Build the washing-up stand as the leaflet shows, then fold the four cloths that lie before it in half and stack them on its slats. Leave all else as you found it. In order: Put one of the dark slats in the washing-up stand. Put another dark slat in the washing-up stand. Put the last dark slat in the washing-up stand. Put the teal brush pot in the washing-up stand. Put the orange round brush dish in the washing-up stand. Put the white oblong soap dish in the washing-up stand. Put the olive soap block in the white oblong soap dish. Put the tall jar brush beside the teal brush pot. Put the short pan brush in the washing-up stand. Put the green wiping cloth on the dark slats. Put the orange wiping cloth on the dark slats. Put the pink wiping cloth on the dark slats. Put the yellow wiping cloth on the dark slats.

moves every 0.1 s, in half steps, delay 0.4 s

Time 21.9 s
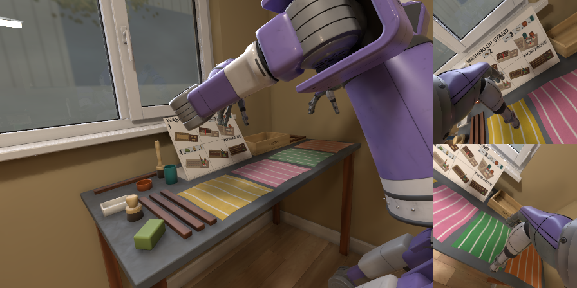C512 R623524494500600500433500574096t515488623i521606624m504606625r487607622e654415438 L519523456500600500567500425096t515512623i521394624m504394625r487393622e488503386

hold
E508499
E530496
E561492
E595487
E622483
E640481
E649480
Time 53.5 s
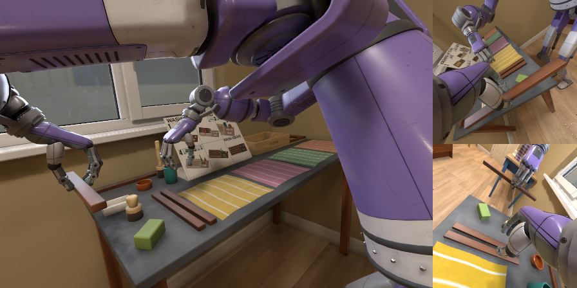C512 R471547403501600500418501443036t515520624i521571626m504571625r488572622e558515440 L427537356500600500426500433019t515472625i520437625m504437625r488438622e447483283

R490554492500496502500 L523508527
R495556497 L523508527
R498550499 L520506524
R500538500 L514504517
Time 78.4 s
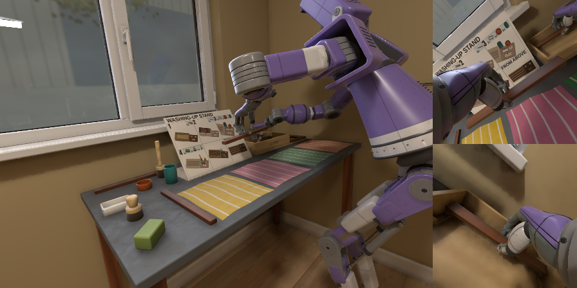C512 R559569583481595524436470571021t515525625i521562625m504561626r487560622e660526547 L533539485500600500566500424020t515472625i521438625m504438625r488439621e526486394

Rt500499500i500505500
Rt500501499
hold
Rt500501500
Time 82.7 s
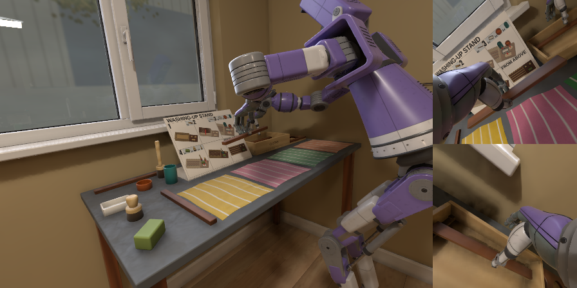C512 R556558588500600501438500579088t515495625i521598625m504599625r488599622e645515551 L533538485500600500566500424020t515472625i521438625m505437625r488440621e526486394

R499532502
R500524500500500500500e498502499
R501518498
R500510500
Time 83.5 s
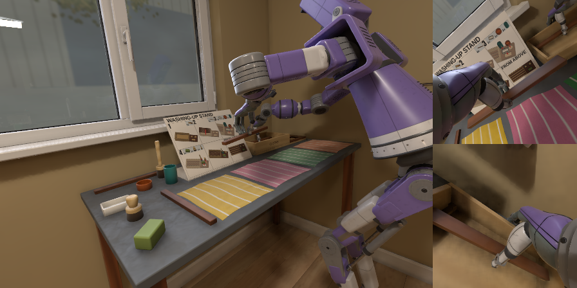C512 R556571588500600500438500579088t515495625i521598625m504599625r488599622e644518549 L533539485500600500566500424020t515472625i521438625m505437625r488440621e526486394

R499500502
hold
R497500503
R496500505
R495498506
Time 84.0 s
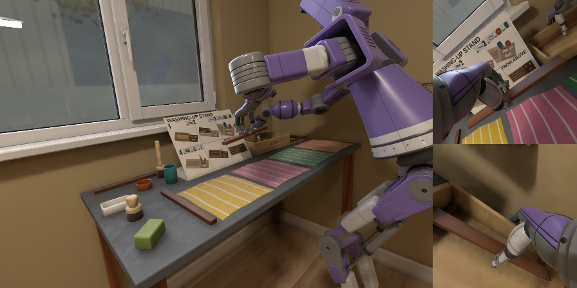C512 R556572588500600500438500579088t515495625i521598625m504599625r488599622e644519548 L533538485500600500566500424020t515472625i521438625m505437625r488440621e526486394

R494498508
R493500510
R491500509
R491500509
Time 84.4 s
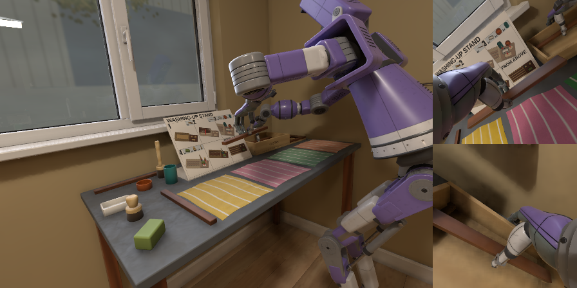C512 R555572589500600500438500579088t515495625i521598625m504599625r488599622e643518548 L533538485500600500566500424020t515472625i521438625m505437625r488440621e526486394

R492500507
R494500508 Lt500487497m499504499
R493500510
R494500508
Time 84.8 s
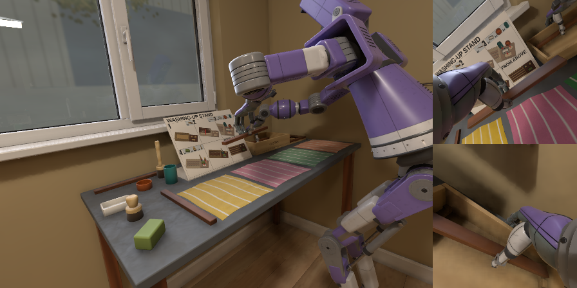C512 R554572591500600500438500579088t515495625i521598625m504599625r488599622e641517548 L533538485500600500566500424020t515472625i521438625m505437625r488440621e526486394

R495500506
hold
R499500502
hold
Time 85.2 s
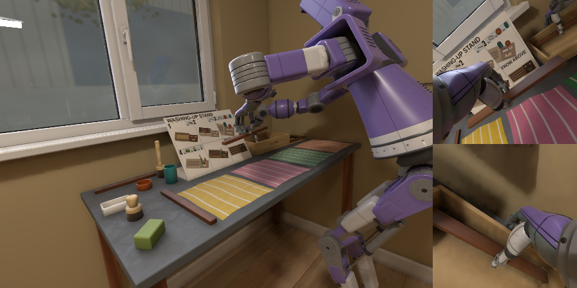C512 R552572593500600500438500579088t515495625i521598625m504599625r488599622e638516547 L533538485500600500566500424020t515472625i521438625m504437626r488440621e526486394

hold
R501496498498500499500
R504488495
R504476495
R507468494501500498500
R505452494
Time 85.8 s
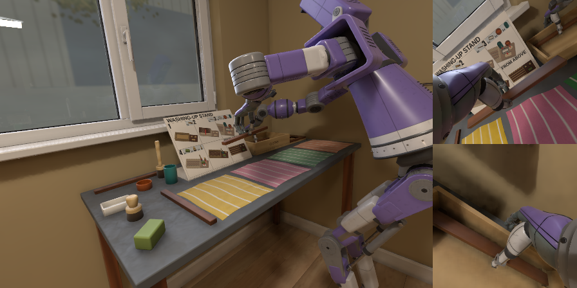C512 R552572594500600500438500579088t515495625i521598625m504599625r488599622e637515547 L533538485500600500566500424020t515472625i521438625m504437626r488440621e526486394

R505440494
R506436496
R512442499
R529458504e530486520
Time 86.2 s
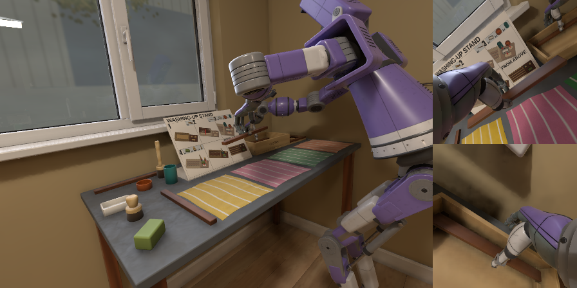C512 R553566592500600500438500579088t515495625i521598625m504599625r488599622e639515549 L533538485500600500566500424020t515472625i521438625m504437626r488440621e526486394

R545470512500502500500e545490523
R556478517498504499500
R560482518498504499500
R562486517500504500500
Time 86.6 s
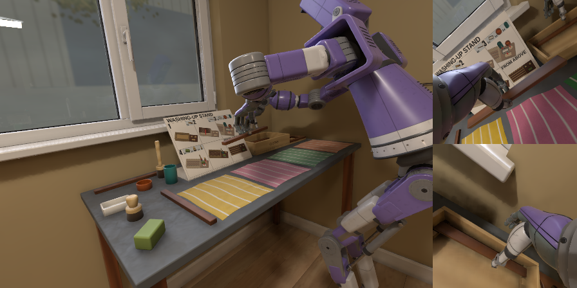C512 R555553592500600500438500579088t515495625i521598625m504599625r488599622e642512552 L533539485500600500566500424020t515472625i521438625m504437626r488440621e526486394

R562484519500504500500
R560484518498504499500
R562484519498504499500
R562484519
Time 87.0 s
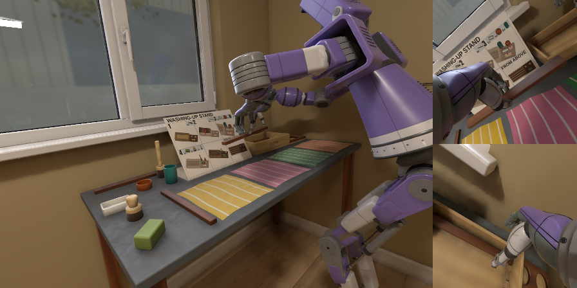C512 R567548595500600500440500580088t515495625i521598625m504599625r488599622e653511556 L533539485500600500566500424020t515472625i521438625m504437626r488440621e526486394

R560484518500504500500
R560486518
R562484519500504500500
R560484518498504499500e551480503
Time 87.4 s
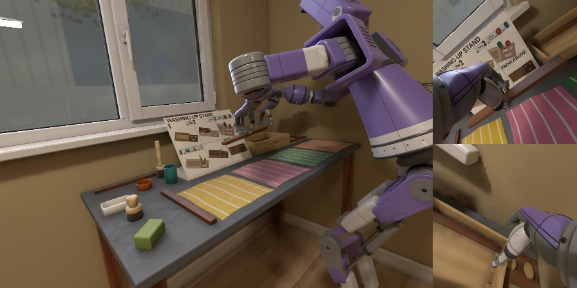C512 R581545599500600500443500582088t515495625i521598625m504599625r488599622e665510558 L533539485500600500566500424020t515472625i521438625m504437626r488440621e526486394

R558484518498504499500
R550486516
R541490512500502500500
R525492507500502500500
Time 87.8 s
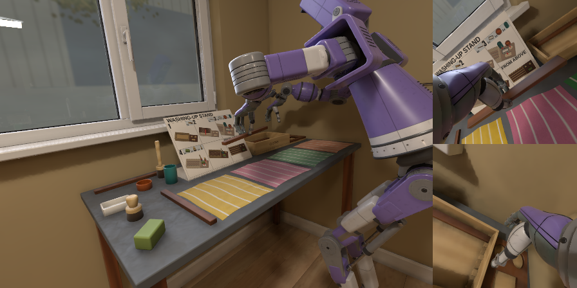C512 R594541603500600500445500584088t515495625i521598625m504599625r488599622e677508559 L533538485500600500566500424020t515472625i521438625m504437626r488440621e526486394

R515496505
hold
R502500501
hold
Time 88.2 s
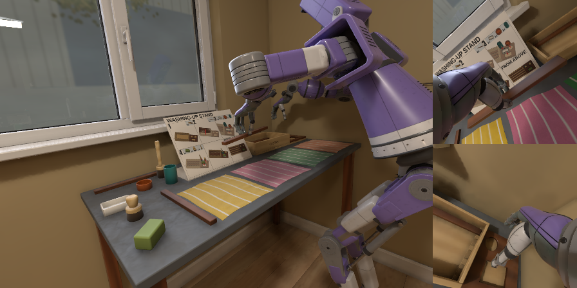C512 R604539606500600500447500585088t515495625i521598625m504599625r488599622e686505559 L533539485500600500566500424020t515472625i521438625m504437626r488440621e526486394

hold
Re495510498
Re486530492
R500500500e479548484
Re472554479
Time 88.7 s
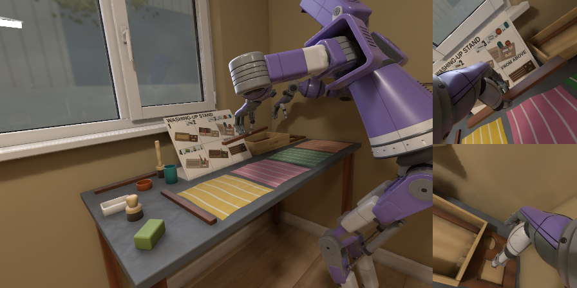C512 R605538606500600500447500585088t515495625i521598625m504599625r488599622e687504559 L533539485500600500566500424020t515472625i521438625m504437626r488440621e526486394

Re467554476 Lt499487497m501505498
Re461552474
Re457548474
Re453546472
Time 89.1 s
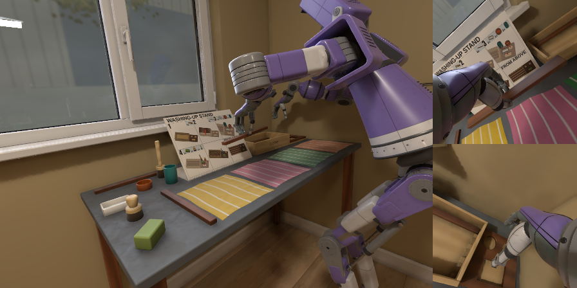C512 R605538606500600499447500585088t515495625i521598625m504599625r488599622e685510557 L533539485500600500566500424020t515472625i521438625m504437626r488440621e526486394

Re450542471
hold
Re485508493
hold
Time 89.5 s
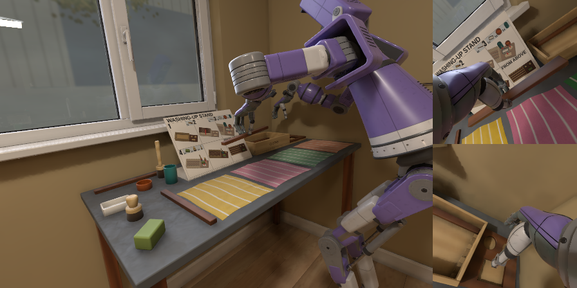C512 R605538606500600499447501585088t515495625i521598625m504599625r488599622e677521551 L533539485500600500566500424020t514472625i521438625m504437626r488440621e526486394

hold
hold
L505500504t501487497
L509500509
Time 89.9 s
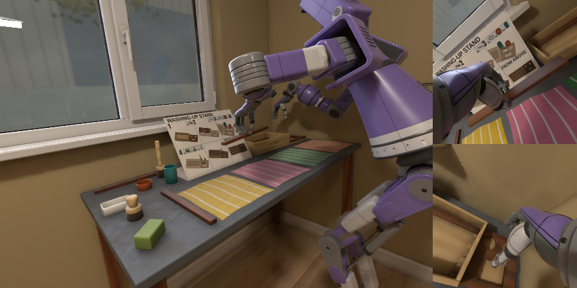C512 R605538606500600499447501585088t515495625i521598625m504599625r488599622e670527547 L533539485500600500566500424020t514472625i521438625m504437626r488440621e526486394

L516500518
L524502529497502501500
L534502537
L541502545
L546502549497500501500
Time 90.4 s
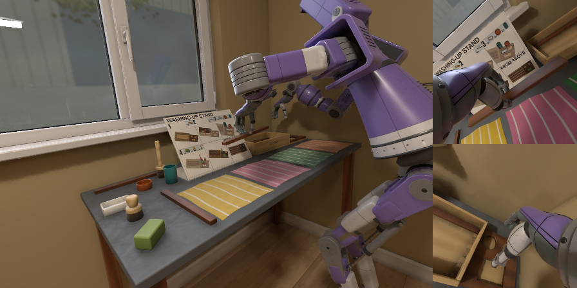C512 R605538606500600500447500585088t515495625i521598625m504599625r488599622e670527547 L534539486500600500566500425020t514472625i521438625m504437626r488440621e526486395

L544502548497502501500
L545502551497502501500e496518586
L546504549
L546504549497502501500
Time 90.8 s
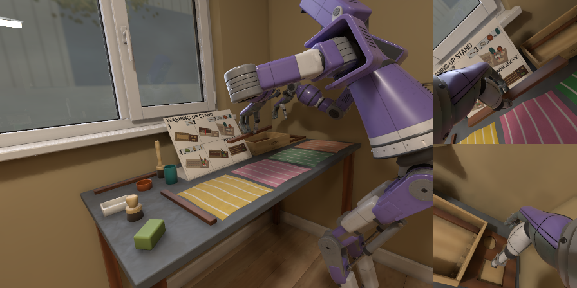C512 R605538606500600500447500585088t515495625i521598625m504599625r488599622e670527547 L541539494500600499565499424020t514472625i521438625m504437626r488440621e523492407

L544502548
L544500548
L546502549497502501500e518510576
L546504549e521506575
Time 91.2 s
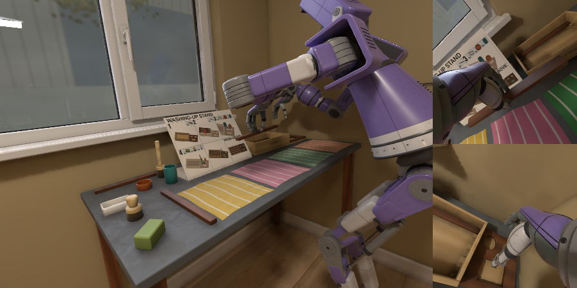C512 R605538606500600500447500585088t515495625i521598625m504599625r488599622e670527547 L551540504499600497564498424020t514472625i521438625m504437626r488440621e522496426

L544504548e525506571
L544502548500502500500
L544500548497502501500t502486497
L546502549
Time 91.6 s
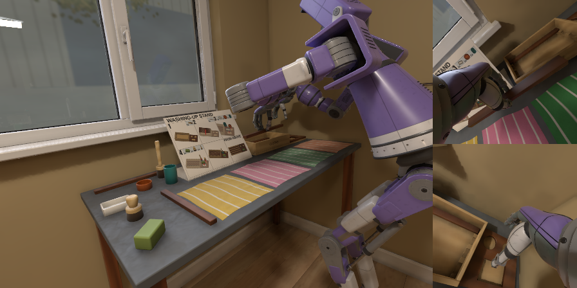C512 R605538606500600500447500585088t515495625i521598625m504599625r488599622e670527547 L561540515498600495563497423020t514472625i521438625m504437626r488440621e525500443

L545504547
L545504547498502499500
L544502548497502501500e538494557
L540502551e539492555
